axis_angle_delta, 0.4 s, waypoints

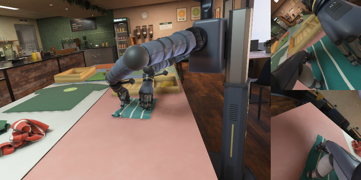R 291 261 815, 0 0 -100, -34 94 0, 78, tips 15 0 124, 21 93 125, 4 93 125, -13 93 122, -28 95 107. L 433 312 815, 1 -1 -100, -34 94 -1, 77, tips 15 0 124, 21 -93 125, 4 -93 125, -12 -94 121, -28 -95 107. Base. Camera -243 1086 1203, 58 -76 -28, -81 -58 -10

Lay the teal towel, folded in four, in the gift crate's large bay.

right position: 0.0 -0.1 -0.4; rotation: -0.97 0.20 0.17 0.3; gripper: 6.5; thumb: 0.0 0.7 0.0; index: 0.0 -0.8 0.0; middle: 0.0 -0.6 0.0; ring: 0.0 -0.6 0.0; little: 0.0 -0.8 0.2
left position: 0.0 0.1 -0.4; rotation: 0.51 0.85 -0.11 0.5; gripper: 6.5; thumb: 0.0 -0.7 0.0; index: 0.0 0.8 0.0; middle: 0.0 0.6 0.0; ring: 0.0 0.7 0.0; little: 0.0 0.8 0.2
base: 0.0 0.0 0.0
